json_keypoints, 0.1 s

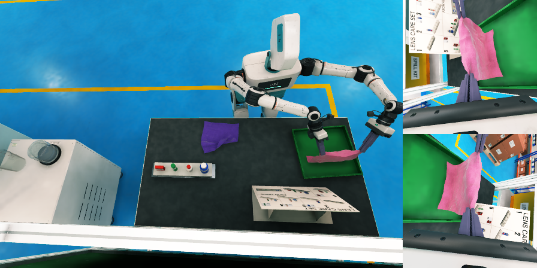R 595 158 198, 60 29 -75, 79 -7 60, 2. L 617 374 198, 52 -40 -75, -80 8 -60, 2. Base. Camera 898 -476 1375, -41 -1 -91, 15 99 -8
{"right": {"points": [523.6, 123.7, 287.9, 586.3, 158.8, 191.2, 603.8, 157.2, 204.5]}, "left": {"points": [554.4, 422.1, 288.1, 608.7, 374.7, 191.5, 626.1, 373.0, 204.6]}, "base": [0.0, 0.0, 0.000]}

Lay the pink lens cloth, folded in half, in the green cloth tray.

{"right": {"points": [549.8, 121.5, 255.5, 618.9, 156.0, 162.9, 635.9, 154.5, 177.8]}, "left": {"points": [579.9, 419.7, 255.2, 641.7, 371.9, 163.5, 657.7, 370.2, 177.6]}}
